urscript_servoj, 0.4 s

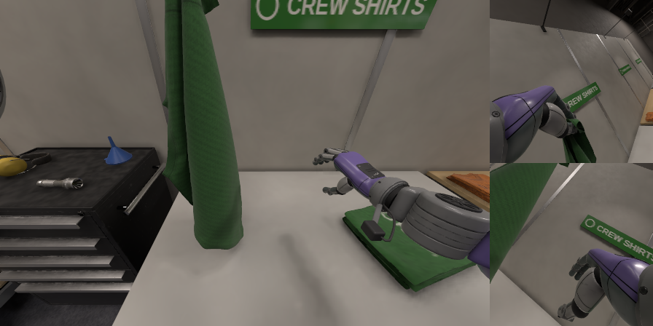R joints 56 79 -44 137 3 -40 78, 502 -208 1132, 68 19 -71, 68 19 71, 60, tips 15 9 125, 21 85 126, 4 84 126, -13 85 121. L joints 133 22 -28 66 77 -83 10, 516 77 1587, 41 -54 -74, -58 46 -67, 0, tips 13 -43 124, 22 -50 126, 1 -51 126, -13 -47 121. Torso joints 478. Base. Head 0 32. Camera 152 0 1390, 85 0 -53, 0 -100 0
servoj([0.9743, 1.3812, -0.7681, 2.3977, 0.0475, -0.6954, 1.3589]) # right
rq_move(95) # right
set_thumb([0.015, 0.009, 0.125]) # right
set_index([0.021, 0.085, 0.126]) # right
set_middle([0.004, 0.084, 0.126]) # right
set_ring([-0.013, 0.085, 0.121]) # right
servoj([2.3184, 0.3816, -0.4852, 1.1579, 1.3419, -1.4545, 0.1712]) # left
rq_move(255) # left
set_thumb([0.013, -0.043, 0.124]) # left
set_index([0.022, -0.050, 0.126]) # left
set_middle([0.001, -0.051, 0.126]) # left
set_ring([-0.013, -0.047, 0.121]) # left
set_torso([0.478])
set_base([0.000, 0.000, 0.0000])
set_head([-0.0005, 0.5580])

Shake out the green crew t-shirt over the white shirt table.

rq_move(93) # right
set_index([0.021, 0.085, 0.125]) # right
servoj([2.3217, 0.3455, -0.4279, 1.1023, 1.4630, -1.4842, -0.0475]) # left
set_thumb([0.019, -0.077, 0.106]) # left
set_index([0.018, -0.028, 0.115]) # left
set_middle([0.004, -0.040, 0.119]) # left
set_head([-0.0013, 0.5594])
